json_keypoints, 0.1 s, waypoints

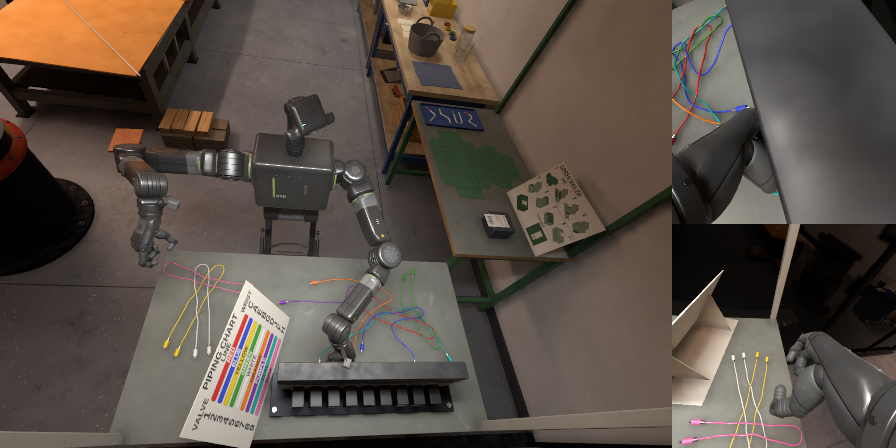R 370 -367 1169, 17 31 -94, 87 -50 -1, 25, tips 16 19 106, 16 74 108, 6 44 74, -10 40 66, -21 39 60. L 624 183 895, 34 -39 -86, 7 -90 44, 5, tips 17 -32 106, 19 -59 108, 6 -45 63, -10 -42 56, -22 -42 51. Base. Camera 821 5 2057, -56 14 -81, 3 99 15
{"right": {"points": [349.6, -404.1, 1280.9, 350.5, -355.8, 1168.8, 389.1, -378.1, 1168.4], "thumb": [16.1, 19.2, 106.2], "index": [16.4, 74.1, 107.5], "middle": [6.4, 43.6, 73.7], "ring": [-9.7, 40.1, 66.2], "little": [-21.5, 39.1, 59.6]}, "left": {"points": [582.7, 229.6, 998.0, 624.8, 172.0, 900.7, 623.0, 194.4, 889.9], "thumb": [17.5, -31.9, 105.8], "index": [18.5, -59.0, 107.9], "middle": [6.4, -44.7, 62.5], "ring": [-10.1, -42.4, 56.2], "little": [-21.7, -41.6, 51.4]}, "base": [0.0, 0.0, 0.000]}

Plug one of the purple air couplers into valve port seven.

{"right": {"points": [349.0, -403.0, 1281.3, 349.8, -355.0, 1169.0, 389.3, -378.2, 1168.7], "thumb": [16.6, 19.2, 105.9], "index": [15.9, 74.3, 107.4], "middle": [6.4, 43.6, 73.8], "ring": [-9.8, 40.1, 66.3], "little": [-21.5, 39.5, 59.0]}, "left": {"points": [567.4, 239.3, 1019.2, 610.5, 175.9, 925.0, 607.7, 209.2, 908.7], "thumb": [16.5, -25.3, 105.9], "index": [16.8, -72.3, 106.7], "middle": [6.4, -44.0, 70.9], "ring": [-10.0, -40.1, 62.4], "little": [-21.7, -39.1, 56.6]}, "base": [0.0, 0.4, 0.000]}
